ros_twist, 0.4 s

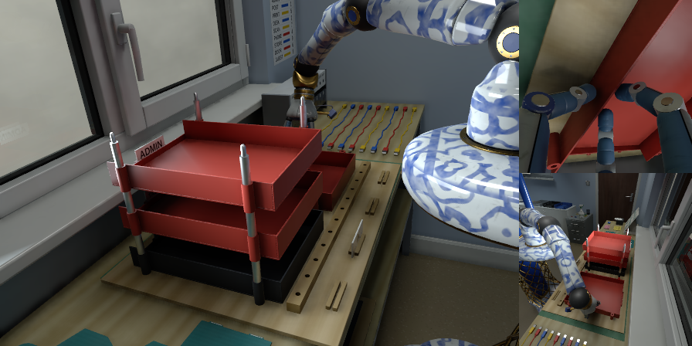R 556 -274 53, 0 36 -93, -1 93 36, 24, tips 0 -20 146, 18 10 146, -18 10 146. Base. Camera 152 784 519, 41 -81 -42, -90 -42 -8

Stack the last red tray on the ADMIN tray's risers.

twist: {linear: {x: -0.001, y: -0.001, z: -0.054}, angular: {x: 0.01, y: 0.01, z: -0.01}}
gripper: {position: 0.025}
thumb: {thumb_x: 0.000, thumb_y: 0.000, thumb_z: 0.000}
index: {index_x: 0.000, index_y: 0.000, index_z: 0.000}
middle: {middle_x: 0.000, middle_y: 0.000, middle_z: 0.000}
cmd_vel: {linear: {x: 0.000, y: 0.000}, angular: {z: 0.000}}
